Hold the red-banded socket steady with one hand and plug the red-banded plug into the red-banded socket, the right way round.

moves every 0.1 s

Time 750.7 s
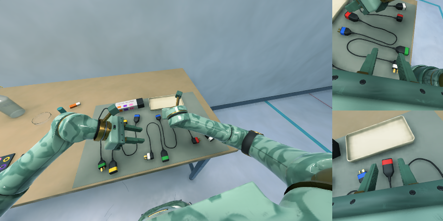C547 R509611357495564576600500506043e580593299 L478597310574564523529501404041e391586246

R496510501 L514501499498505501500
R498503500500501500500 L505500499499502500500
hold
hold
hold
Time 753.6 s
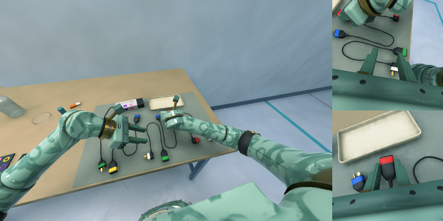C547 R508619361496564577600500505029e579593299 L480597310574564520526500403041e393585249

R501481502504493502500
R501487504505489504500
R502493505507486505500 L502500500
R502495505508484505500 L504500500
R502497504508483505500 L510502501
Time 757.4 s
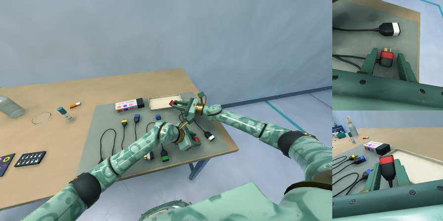C547 R512608367410513541541500591029e607582292 L539622319574564520526500404041e441597264

hold
hold
hold
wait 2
L500495499
L500488499
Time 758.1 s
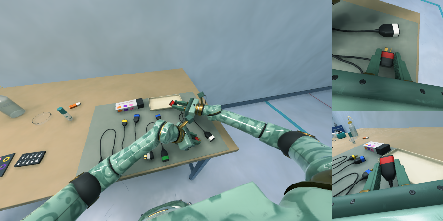C547 R512608367410512541541500591029e607582292 L539620319574564520526500404027e441597265

L499481500498500500500
L497477501495499499500
L494479501491498498500
L491486502487496497500
L490491502483495496500
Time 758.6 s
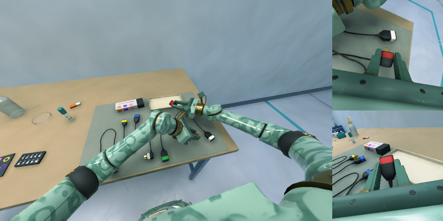C547 R512608367410512541541500591029e607582292 L536612320575564515529488405027e440594269

L489492503482495496500
L488492503482496496500
L488492503482495496500
L489492503482495496500
L489492503481495496500e501498502
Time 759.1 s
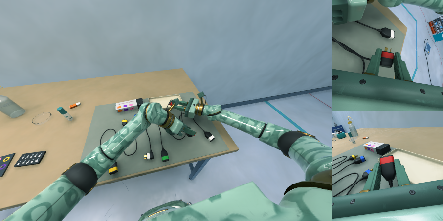C547 R512608367410513541541500591029e607582292 L530607322580560500536452420027e438592270

L489491503482495496500
L489492503482495496500
R500499499501499500500 L488492503482495496500
R500499498 L489491503482496496500
R501497496504499499500 L489491503482496496500
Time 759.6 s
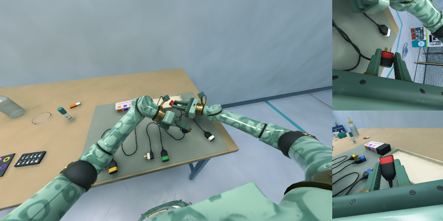C547 R512607366409512540540499592029e607582292 L524603323585552488537426443027e438590271

R501495493507498498500 L489491503482495496500
R502493489509497498500 L489491503482495496500
R502491487510496499500 L489491504482495496500
R502492486511495499500 L489491504482495496500
R502491486512495498500 L488491504482495496500
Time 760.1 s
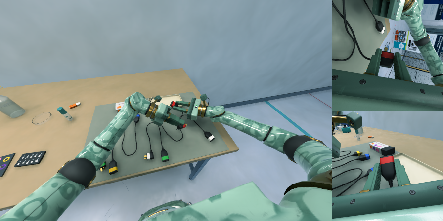C547 R513604360407508536534481592029e609582288 L518598326590540481534410474027e437589273

R502491486512496498500 L488491504482495496500e501500500
R502491486511496498500 L489490504482495496500e502500500
R503492486511495499500 L489490504482495496500e501500500
R503491486512495499500 L489491504482495496500
R502492486512496498500 L489491504482496496500
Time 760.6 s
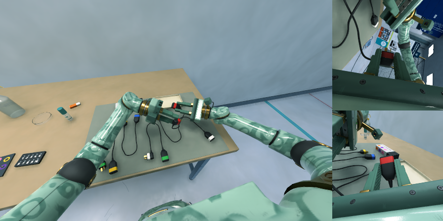C547 R514600353405504530526461588029e612583284 L512594328594526478528404509027e436589272

R502491486511496498500 L489490505482496496500
R502491486511495498500e507495496 L489490505482495496500
R502492486512495498500e507495496 L489491505482495496500
R502492486512496498500 L488491505482495496500
R503491486511495499500 L489490505482495496500
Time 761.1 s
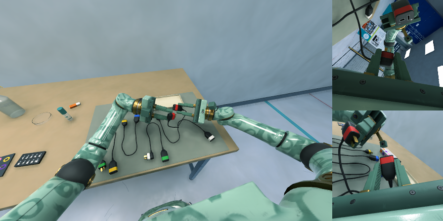C547 R515596346403502523518442580029e616581281 L506589331597512480519411542027e436590272

R503492486511495499500 L491491506482495496500
R502492486511495498500 L494493508482495496500
R502492486511496498500 L499497509484496496500
R502492487510496498500 L504500508488497497500
R502495490508497499500 L506501506493498499500
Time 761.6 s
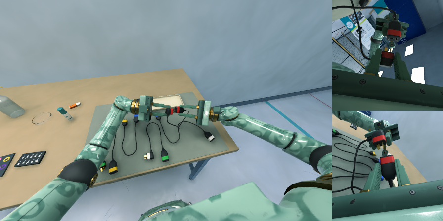C547 R517592339401502516510428568029e619579278 L505587335599501485510425565027e437590272

R502496494506498499500 L505501504497499500500
R500498497
hold
R500499499 L500500499500499500500
hold
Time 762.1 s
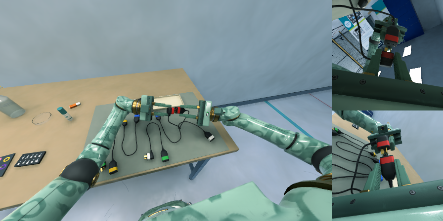C547 R517591338401502515509425566029e619578278 L506587336599500487509426566027e439590272

hold
L500500501
L500501502500501499500
L500501503
L501501504500501499500
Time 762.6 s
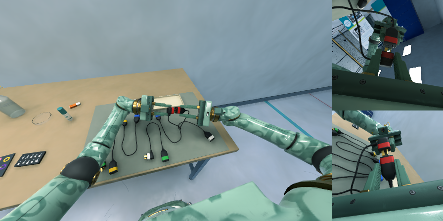C547 R517591338401502515509425566029e619578277 L506588337599499486509426566027e439589273

L501501504500501499500
L500501502500501499500
L500501501
L500500500
hold
hold
